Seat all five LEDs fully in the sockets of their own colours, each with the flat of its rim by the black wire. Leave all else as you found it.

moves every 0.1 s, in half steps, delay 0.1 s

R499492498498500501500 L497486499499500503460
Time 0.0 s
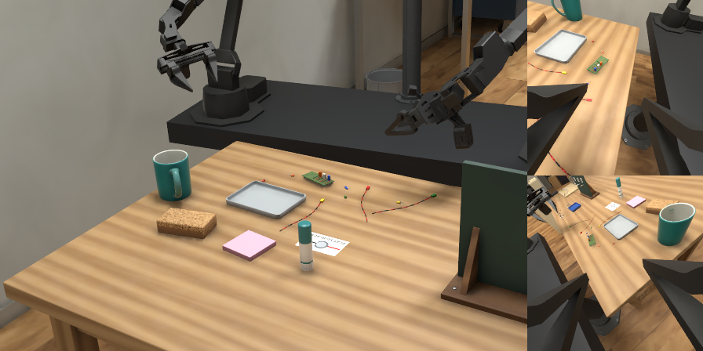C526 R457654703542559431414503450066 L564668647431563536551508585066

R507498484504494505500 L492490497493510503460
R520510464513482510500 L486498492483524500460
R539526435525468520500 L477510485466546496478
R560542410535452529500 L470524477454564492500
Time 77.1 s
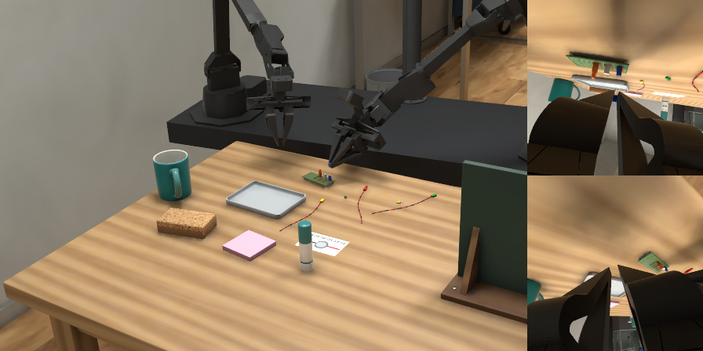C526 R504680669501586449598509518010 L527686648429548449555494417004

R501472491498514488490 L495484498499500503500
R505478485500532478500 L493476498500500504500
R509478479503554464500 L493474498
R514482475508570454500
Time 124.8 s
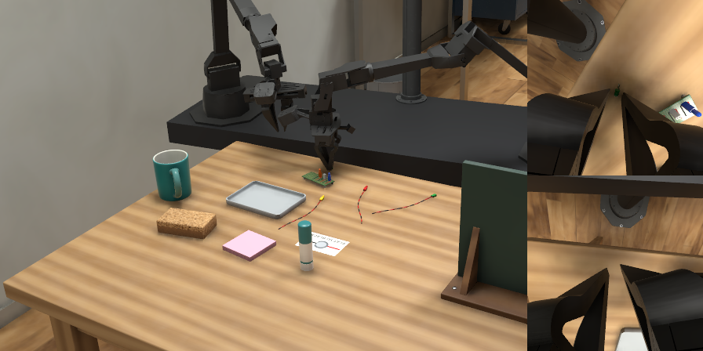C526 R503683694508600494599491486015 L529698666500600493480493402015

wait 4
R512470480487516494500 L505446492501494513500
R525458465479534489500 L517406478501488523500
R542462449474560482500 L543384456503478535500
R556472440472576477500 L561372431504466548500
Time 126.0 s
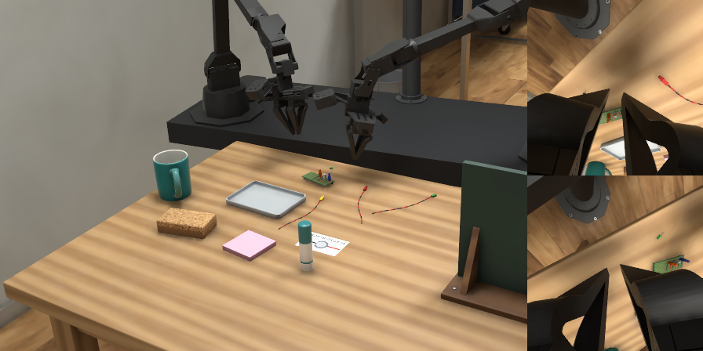C526 R513681683513596475570473434015 L545686652479598493508495400016

R572506431519598482500 L634462381506434510500
R567512435528596489500 L635474383507434497500
R561516442533588498500 L631496391509436484500
R554520447534578504500 L621516402510442477500
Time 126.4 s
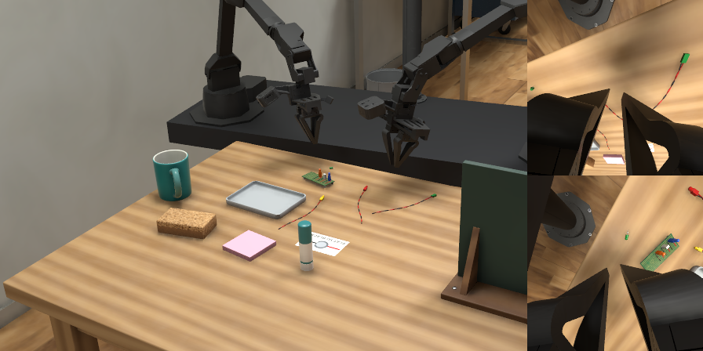C526 R525684672508598481515480403015 L568685633483598490546499411016

R546524459526560507500 L596524422509454479500
R537524468520544507500 L568522444508468486500
R526516479511526506500 L542518464505480492500
L523512482502490495500
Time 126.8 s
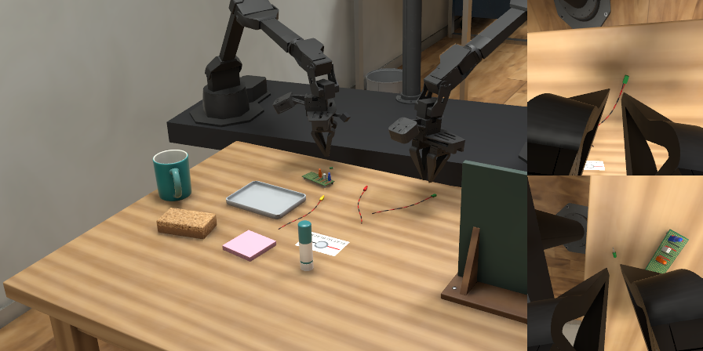C526 R530689667500600494487495401015 L580689622494599492563498422016

hold
hold
hold
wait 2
R503500497499500496500 L502508499500502500500
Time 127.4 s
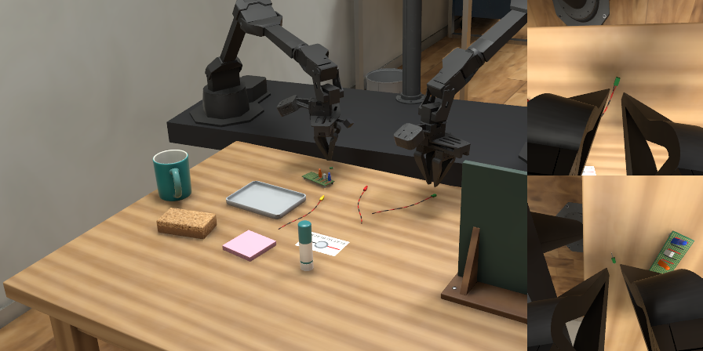C526 R531690667499600496485496401015 L581690622495600492564497424016

R499514496502502493500 L499518498500506500500
R499522496503502490500 L497526499500510500500
R495526498503502492500 L497530499
R497520499 L499526498500506500500
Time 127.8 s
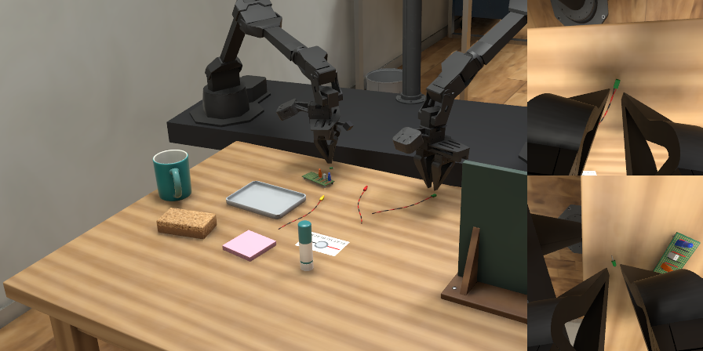C526 R531693667502600497484498401015 L581693622495600493561497421016

R500514500500500496500 L499520498
R502508499 L499512498
hold
hold
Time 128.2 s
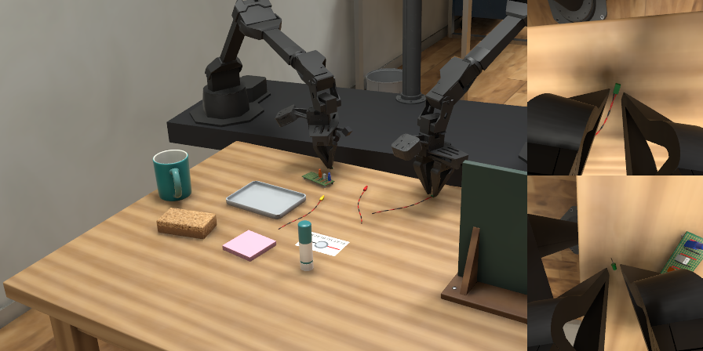C526 R531696667503600498484499401015 L581696622496600493560497420016

hold
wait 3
R498498501500500500497 L499502498
R496500501502498499500 L501504497
R496502501 L502506499
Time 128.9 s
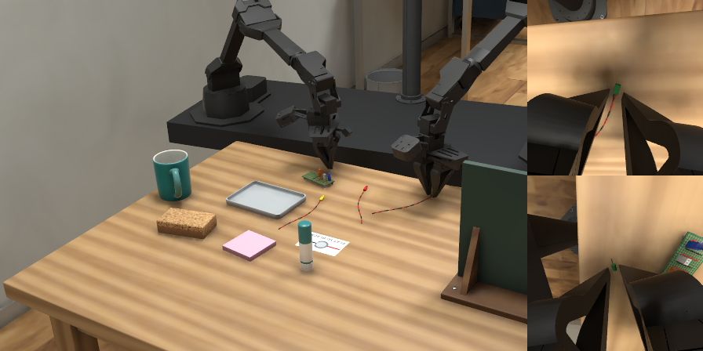C526 R531696667504600498485499401012 L581697622496600493560497420016

R496502501
L502502499
hold
R498498501500500500500 L502502499500500500484
